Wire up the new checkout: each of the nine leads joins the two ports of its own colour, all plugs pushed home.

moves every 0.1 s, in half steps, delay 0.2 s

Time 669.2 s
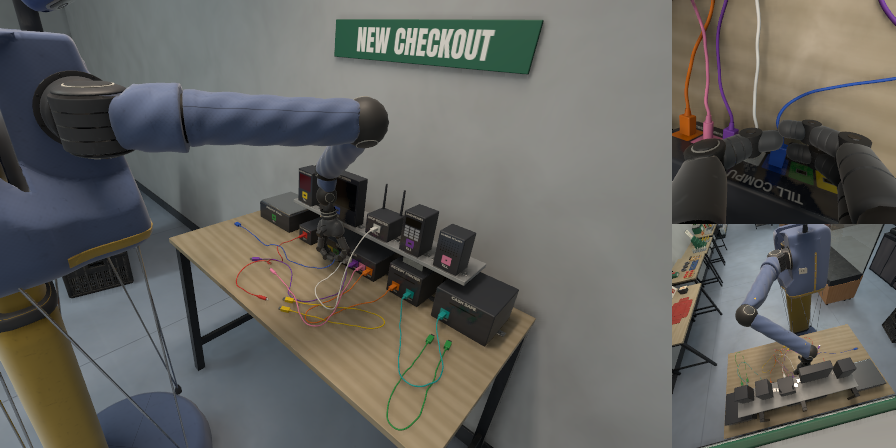C527 R512688546517598490419520556000t500487659i515503660m485514662e520539471

R503494508t500511492i500493495m500487493
R500494506t500501496i500505498m500497496
R497494505t500488500i500520500m500510498
R494492502t500481500i500525501m500516499
R494490502t500480501i500523502m500517500
R493490498t500486501m500510500
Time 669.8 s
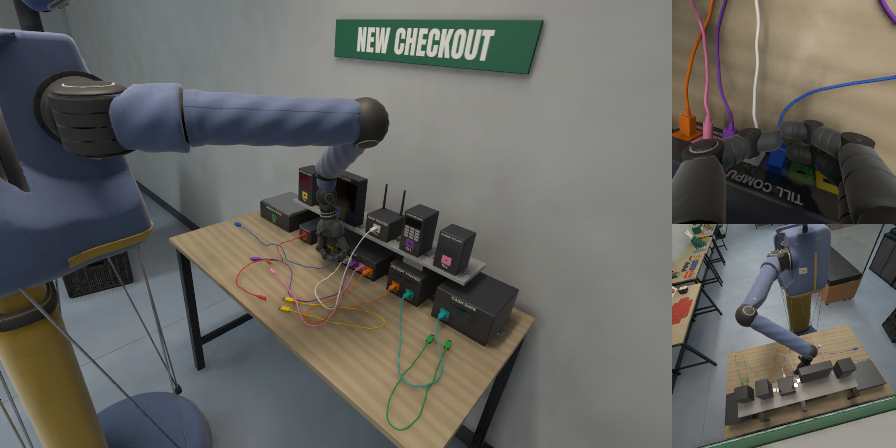C527 R511688546517598490419520556009t500483658i515512659m485517659e520539471

R490482495t500496500m500504500
R487472492501498502500
R478464480503488508500t500502500
R468458467504478513500
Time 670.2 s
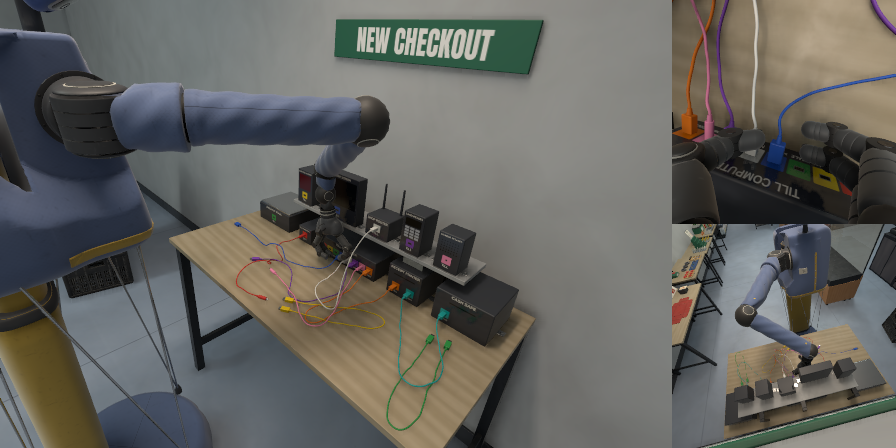C527 R510685546517598490419520556041t500466659i515530660m485530660e521537469

R458444463505474515500e516466434
R454426469506472517500e512458435
R452410482506472517500e512454429
R453402491508472516500e506454437
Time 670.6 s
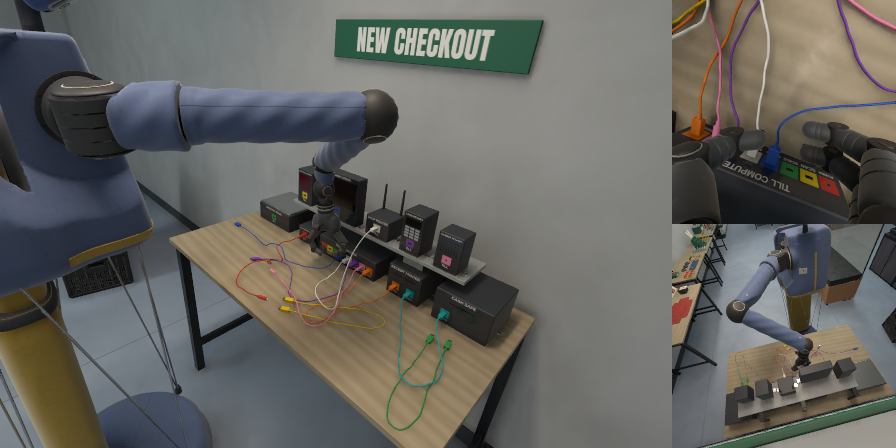C527 R503675539509599495410510542040t500468659i515530660m485530660e524529455

R442406498504472511500
R429426501499470504500
R413476504498470501500
R406526504498470501500
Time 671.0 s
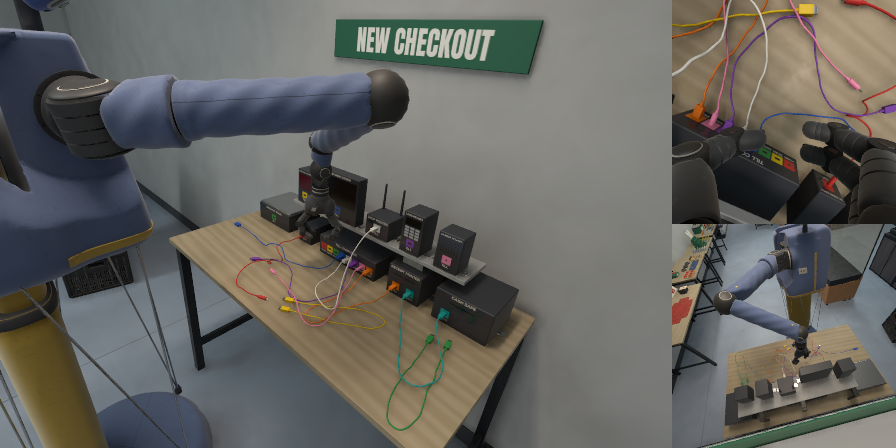C527 R492656537501600501402500522040t500468659i515530660m485530660e525519447

R410562501498468501500e494536557
R416574501498468501500e493540561
R418578500501470502500
R422576499501470502500
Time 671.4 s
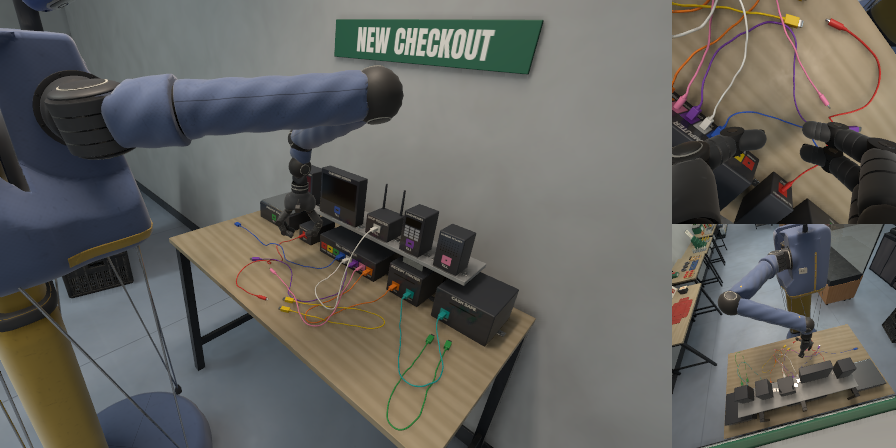C527 R473663537501600500400501499040t500468659i515530660m485530660e523525460

R429572494500470500500
R439562495502470499500e489548542
R450550496502468499500e491536535
R462538494500468500500e493530523
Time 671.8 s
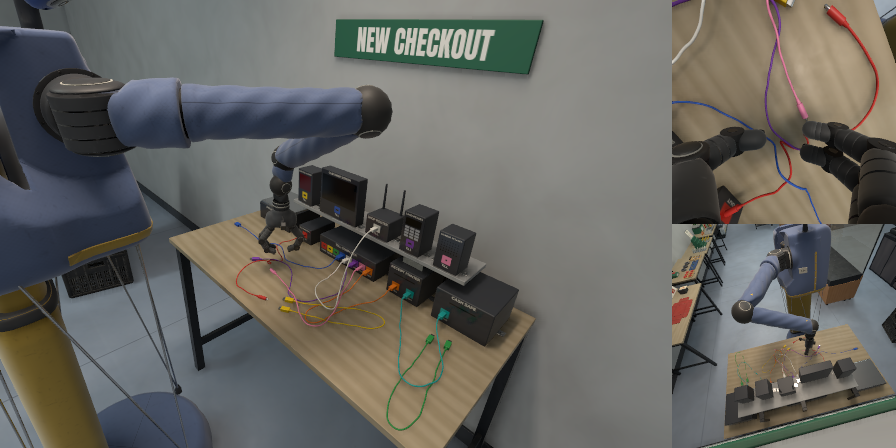C527 R457679536500600499403500476040t500468659i515530660m485530660e520536472

R473524496500470500500e497516516
R482514497500470500500
R489508497500468500500
R495504497500472500500
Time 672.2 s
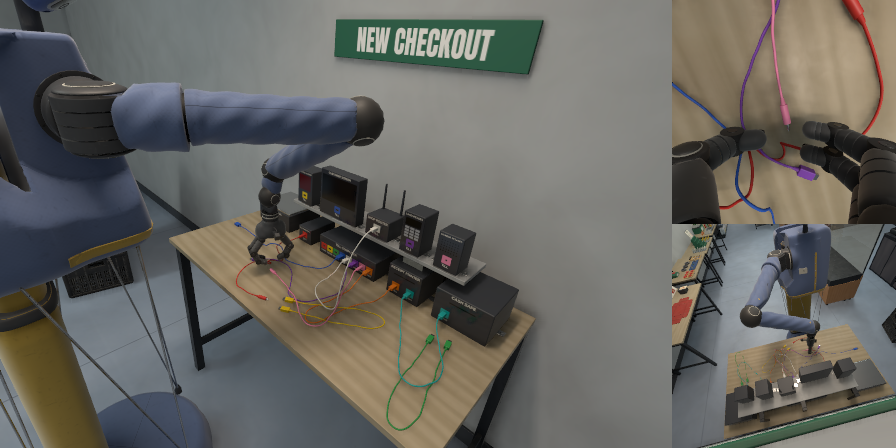C527 R451687535500600500411500454040t500468659i515530660m485530660e518540478

R498498501500484500500
R498496501500494500500
hold
hold
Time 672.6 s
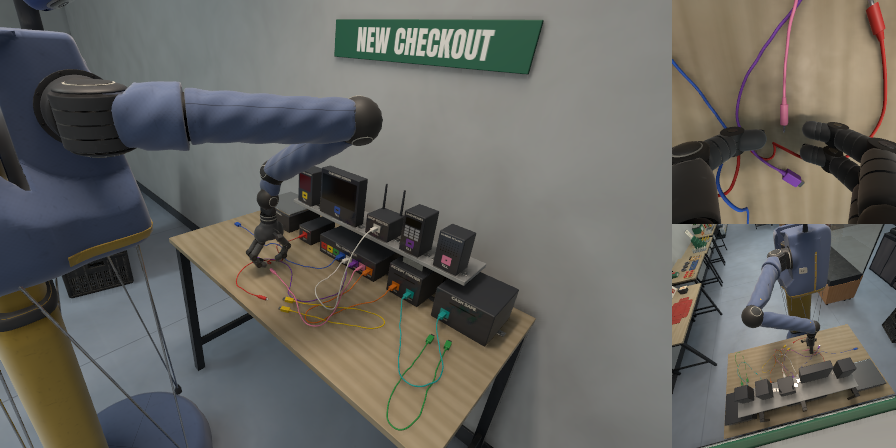C527 R450688535500600500420500440040t500468659i515530660m485530660e517540479

R509506484500496500500t500509500i500491500m500492500e513524464
R523514467500494500500t500502499i500498499m500499500e524540433
R530518458501492502500t500508496i500493497m500493497e524530427
R528516463500492500500t500504500i500495500m500495500e518514446
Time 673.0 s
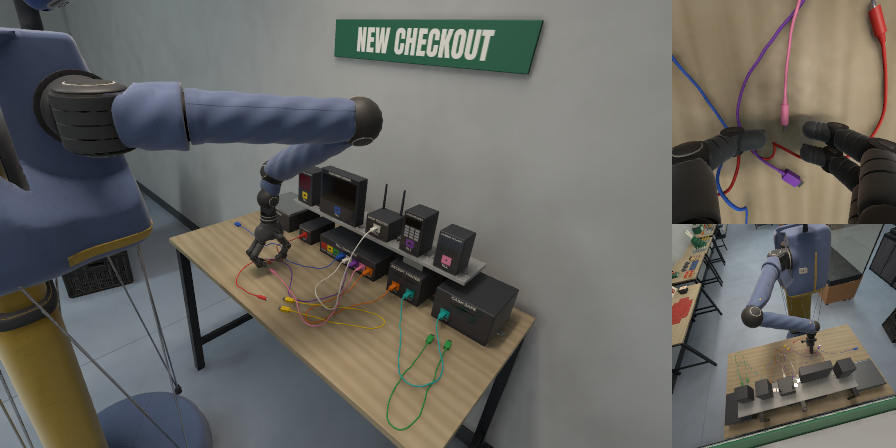C527 R452690533500600500421500438033t500472659i515527660m485527660e520544472

R516518478t500507501i500496501m500496501
R504520492t500501502i500497502m500497502
R498518501t500502501i500496501m500496501
R498514501t500499500i500499500m500499500
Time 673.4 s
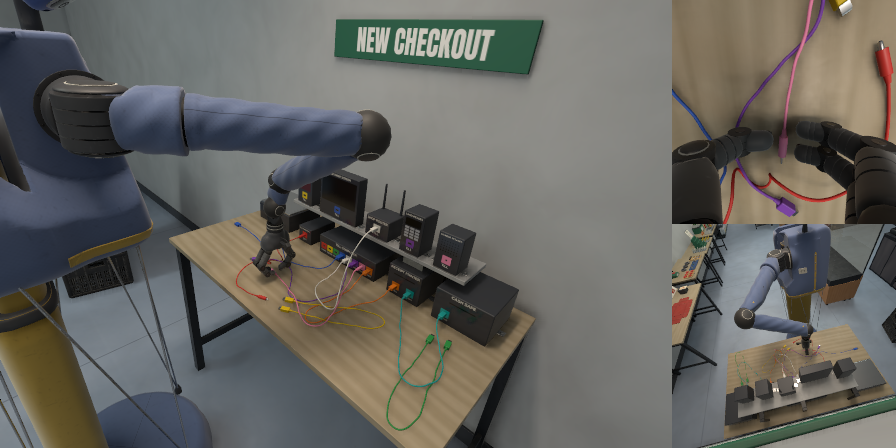C527 R457694527500600500424500435022t500478658i515522660m485523660e522547466

R497508499t500507496i500493497m500493497
R497504499t500502500i500499500m500498500
Rt500504498i500496498m500496498
Rt500499502i500502501m500501501
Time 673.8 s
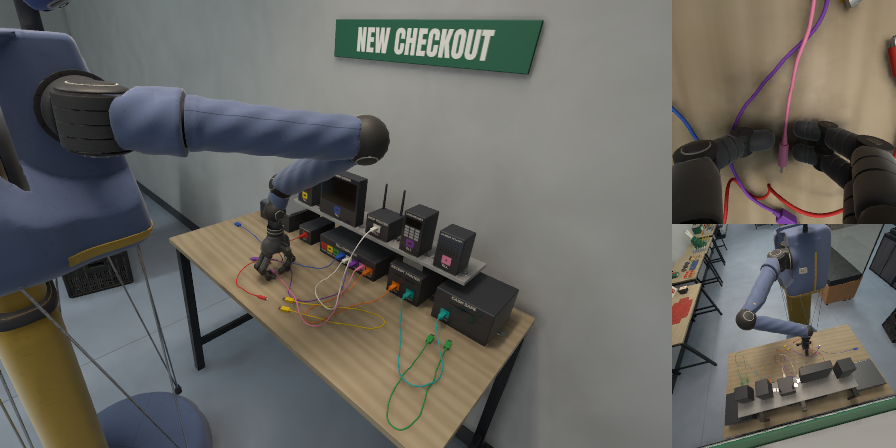C527 R457697527500600500424500435015t500481657i515518659m485518659e521549466

Rt500499501
hold
Rt500503501i500497501m500497501
R499500496t500504501i500496501m500496501
Rt500505501
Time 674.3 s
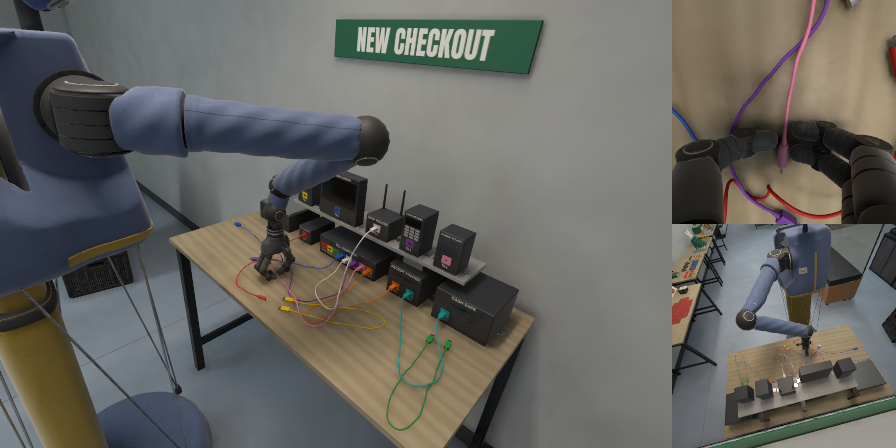C527 R457697527500600500424500435014t500481658i515518660m485517659e521549466

R497500499t500504500i500495500m500495500
Rt500504500i500495500m500495500
Ri500495500m500495500
Rt500498500i500495500m500501500
